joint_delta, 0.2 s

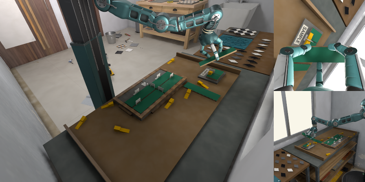R joints -1 64 43 17 -112 24, 728 48 160, 52 3 -85, 80 -37 48, 64, tips 0 -35 151, 32 18 151, -42 25 152. Torso joints 635. Base. Camera 521 -842 563, -26 72 -64, 96 28 -7

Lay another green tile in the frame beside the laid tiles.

R537483521602496676485t500504499i492495498m516490496 B500500500
